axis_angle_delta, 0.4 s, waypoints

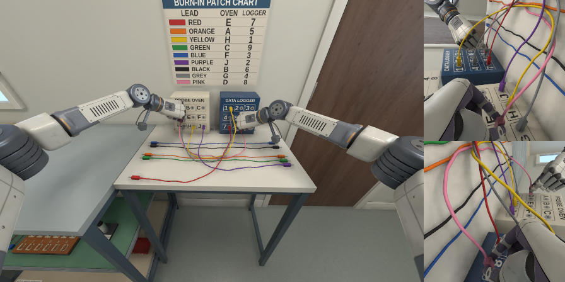R 748 -142 54, 71 3 -70, -4 100 0, 1, tips 15 36 124, 16 58 126, 7 45 64, -10 43 56, -22 42 52. L 752 147 104, 71 -5 -70, 7 100 0, 1, tips 15 -35 124, 16 -57 126, 7 -45 63, -10 -43 57, -22 -41 52. Base. Head 0 34. Camera 138 0 400, 83 0 -56, 0 -100 0

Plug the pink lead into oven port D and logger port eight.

right position: 0.9 0.1 0.0; rotation: 0.66 -0.68 0.32 0.1; gripper: 0.1; thumb: 0.1 0.7 -0.2; index: 0.1 -0.8 -0.2; middle: 0.0 0.0 0.0; ring: 0.0 -0.1 0.0; little: 0.1 0.0 0.0
left position: 0.9 0.0 0.0; gripper: 0.0; thumb: 0.1 -0.9 -0.3; index: 0.2 1.0 -0.3; middle: 0.0 0.0 0.1; ring: 0.0 0.0 -0.1; little: 0.0 0.0 -0.1
base: 0.0 0.0 0.0
head: -0.1 0.0
